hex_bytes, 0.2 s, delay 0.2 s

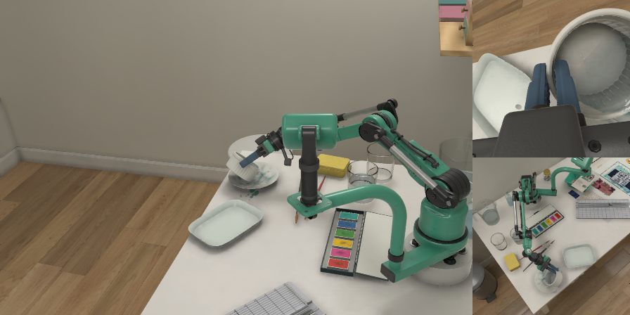R -33 728 1228, -85 51 -12, 12 40 91, 7. Camera 819, -4 50 87, 100 8 0

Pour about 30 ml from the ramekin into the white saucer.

808800800816821808FFF
